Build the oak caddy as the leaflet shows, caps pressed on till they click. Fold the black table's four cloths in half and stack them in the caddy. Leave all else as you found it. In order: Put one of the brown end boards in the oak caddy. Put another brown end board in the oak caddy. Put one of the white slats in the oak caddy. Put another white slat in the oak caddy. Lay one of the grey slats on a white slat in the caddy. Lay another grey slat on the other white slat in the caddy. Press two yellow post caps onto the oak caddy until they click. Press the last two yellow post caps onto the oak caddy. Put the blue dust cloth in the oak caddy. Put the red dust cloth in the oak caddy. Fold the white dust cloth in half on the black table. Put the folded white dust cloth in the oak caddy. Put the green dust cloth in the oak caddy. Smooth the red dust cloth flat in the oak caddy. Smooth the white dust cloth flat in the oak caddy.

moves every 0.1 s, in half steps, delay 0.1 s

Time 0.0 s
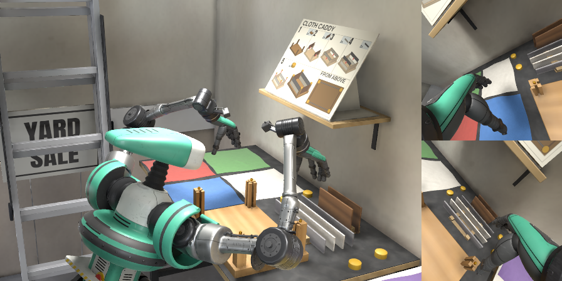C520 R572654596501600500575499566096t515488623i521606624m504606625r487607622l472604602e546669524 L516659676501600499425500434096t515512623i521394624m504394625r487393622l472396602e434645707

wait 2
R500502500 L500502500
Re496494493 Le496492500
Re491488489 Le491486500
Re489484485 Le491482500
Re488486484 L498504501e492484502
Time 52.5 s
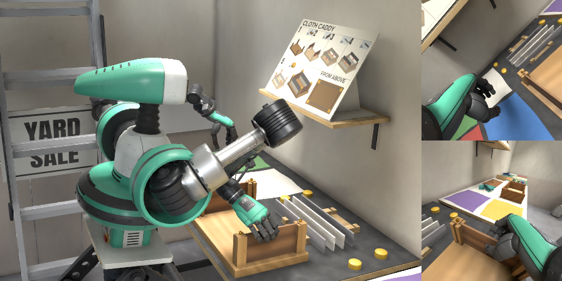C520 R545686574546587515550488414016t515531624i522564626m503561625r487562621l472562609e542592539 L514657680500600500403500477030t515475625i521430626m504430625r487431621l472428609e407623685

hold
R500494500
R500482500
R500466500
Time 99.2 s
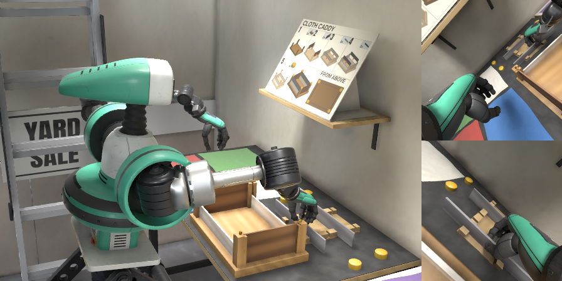C520 R576703626504600507581492558005t516536624i521557626m504556625r487557621l472558609e543618532 L506657676500600500403500477030t515475625i521430626m504430625r487431621l472428609e399623681

Rt500508497i500495498m500499499r500494500l500495500
Rt503523491i499488495m500496497
Rt505535482i499481491m501493495
Rt505535481i499479490m501491495
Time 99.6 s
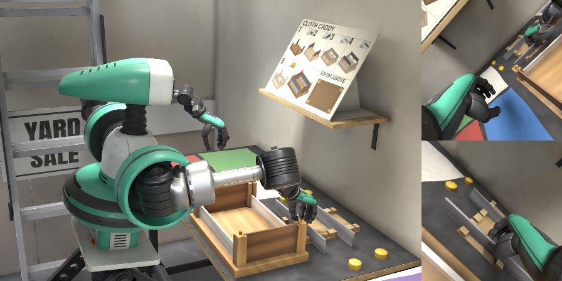C520 R576703626504600507581492558001t515538623i521555625m504553625r487551622l472552609e543618532 L506657676500600500403500477030t515475625i521430626m504430625r487431621l472428609e399623681

Ri500477489m501490495r500498500
Rr501494497
Rt504532482
Rm500489494r501494497
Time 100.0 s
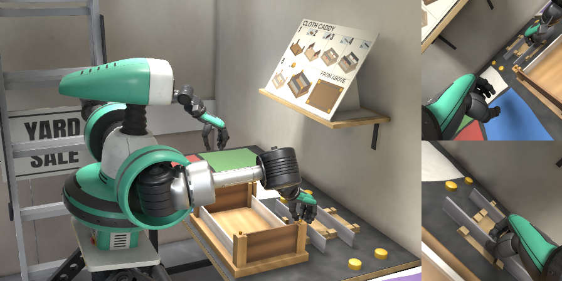C520 R576703626504600507581492558000t517540623i520556626m505553625r487550622l472551609e543618532 L506657676500600500403500477030t515475625i521430626m504430625r487431621l472428609e399623681

hold
hold
R500488500
R500476500
R497460499
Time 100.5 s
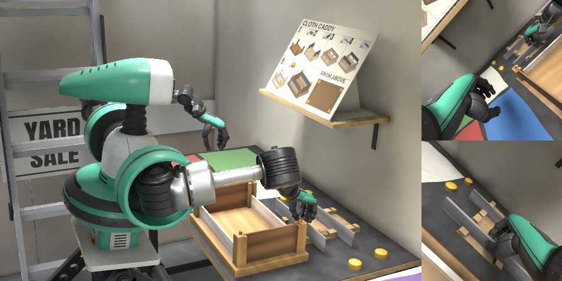C520 R576701626504600508581492558000t517540623i521555626m504553624r487549621l472551609e543618531 L506657676500600500403500477030t515475625i521430626m504430625r487431621l472428609e399623681

R497446499t502533482m501490495
R498436501e495460491
R498432501501498497500e494458490
R496430500
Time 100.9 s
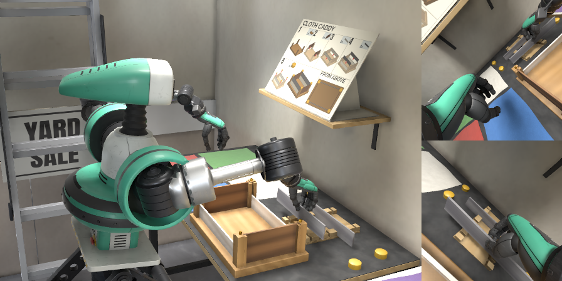C520 R576690626505600508581492558000t517540623i521556626m505552624r487549621l472551609e543611529 L506657676500600500403500477030t515475625i521430626m504430625r487431621l472428609e399623681

R498428501
R497430499
R493432499502498499500
R481436495t501532483i499476488
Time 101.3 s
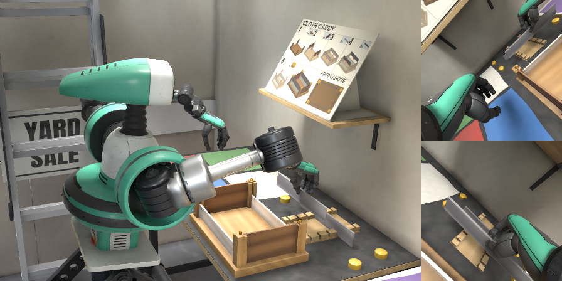C520 R575674626506599508580490559000t517540623i521556626m505552625r487549621l472551609e541604526 L506657676500600500403500477030t515475625i521430626m504430625r487431621l472428609e399623681

R466444489
R450462484
R441480480
R436492481502500499500e490474483
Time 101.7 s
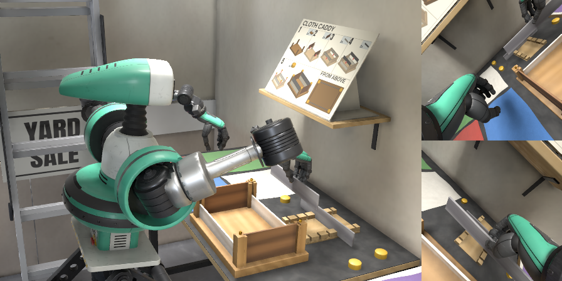C520 R567664623507599509580489560000t517540623i520556626m505552624r487548621l472551609e540597521 L506657676500600500403500477030t515475625i521430626m504430625r487431621l472428609e399623681

R435498479
R434500477
R434502477
R435502479t500532483
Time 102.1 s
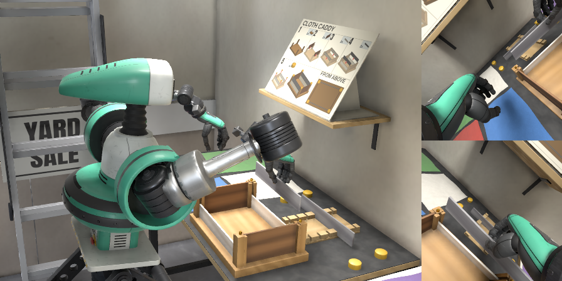C520 R553664618507599510580488559000t517540623i520556626m505552624r487548621l472551609e538592517 L506657676500600500403500477030t515475625i521430626m504430625r487431621l472428609e399623681

R435500479
R433500478
R433500478
R435500479
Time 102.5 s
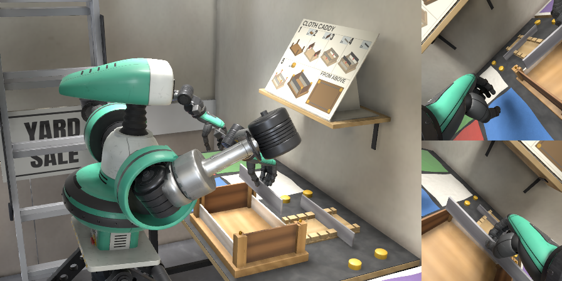C520 R538664613507599510580488559000t517540623i520556626m505552624r487548621l472551609e537590515 L506657676500600500403500477030t515475625i521430626m504430625r487431621l472428609e399623681

R435502479e490482506
R434504477
R434506477
R435508479
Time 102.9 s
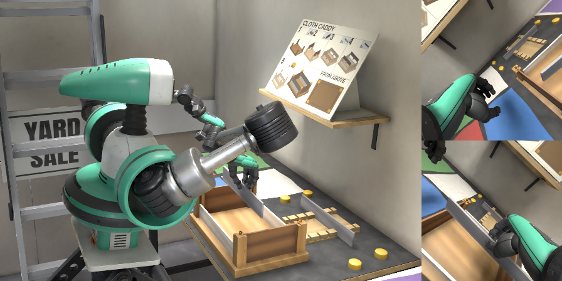C520 R524665608507599510580488559000t517540623i520556626m505552624r487548621l472551609e535587516 L506657676500600500403500477030t515475625i521430626m504430625r487431621l472428609e399623681

R437508478t499532483m500491495
R445508480
R455506484
R468504488
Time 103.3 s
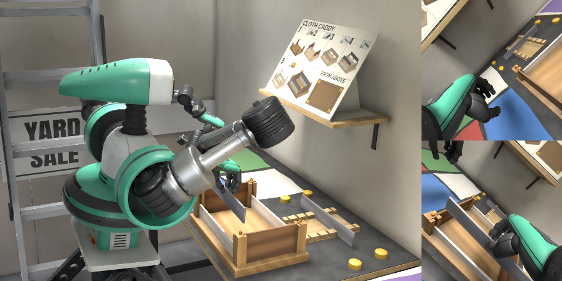C520 R511667603507599509580489559000t517540623i520556626m505552624r487548621l472551609e534585520 L506657676500600500403500477030t515475625i521430626m504430625r487431621l472428609e399623681

R480504493
R491502496
hold
hold
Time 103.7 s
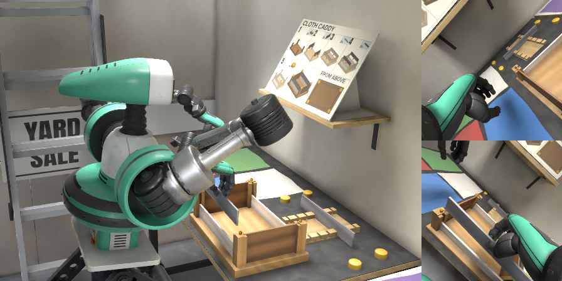C520 R508667602507599509580489560000t517540623i520556626m505552624r487548621l472551609e533585522 L506657676500600500403500477030t515475625i521430626m504430625r487431621l472428609e399623681

Rt498532483i499475487
hold
hold
Ri498476488r501495498
hold
